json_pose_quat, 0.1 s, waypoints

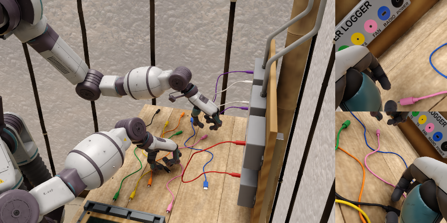R 584 -59 10, 11 -6 -99, 91 41 7, 11, tips 24 36 133, 26 80 135, 9 54 93. L 756 168 43, 10 7 -99, -92 39 -6, 12, tips 24 -35 133, 26 -81 135, 9 -55 93. Base. Camera 602 -1046 872, -1 85 -52, 100 2 0
{"right": {"position": [0.584, -0.059, 0.010], "rotation": [0.064, 0.542, 0.838, 0.003], "gripper": 0.011, "thumb": [0.024, 0.036, 0.133], "index": [0.026, 0.080, 0.135], "middle": [0.009, 0.054, 0.093]}, "left": {"position": [0.756, 0.168, 0.043], "rotation": [0.061, -0.552, 0.831, 0.002], "gripper": 0.012, "thumb": [0.024, -0.035, 0.133], "index": [0.026, -0.081, 0.135], "middle": [0.009, -0.055, 0.093]}, "base": [0.000, 0.000, 0.000]}

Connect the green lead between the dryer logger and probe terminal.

{"right": {"position": [0.593, -0.078, 0.041], "rotation": [0.063, 0.542, 0.838, 0.003], "thumb": [0.025, 0.035, 0.133], "index": [0.027, 0.081, 0.135]}, "left": {"position": [0.755, 0.167, 0.043], "gripper": 0.013, "thumb": [0.024, -0.036, 0.133], "middle": [0.009, -0.055, 0.092]}}
